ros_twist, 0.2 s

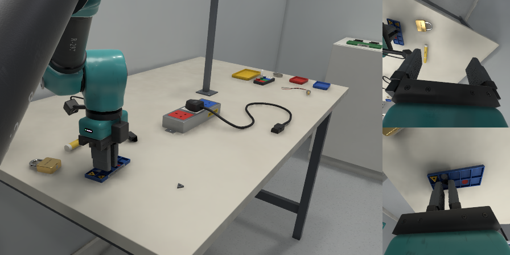R 670 46 31, 0 -1 -100, 100 -8 0, 12. L 631 260 214, 0 0 -100, 0 100 0, 94. Camera 90 -322 403, 88 28 -39, 34 -94 8

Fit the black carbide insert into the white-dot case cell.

right_twist: {linear: {x: -0.006, y: -0.001, z: -0.026}, angular: {x: 0.05, y: -0.03, z: -0.05}}
right_gripper: {position: 0.008}
left_twist: {linear: {x: 0.000, y: 0.000, z: 0.000}, angular: {x: 0.00, y: 0.00, z: 0.00}}
left_gripper: {position: 0.094}
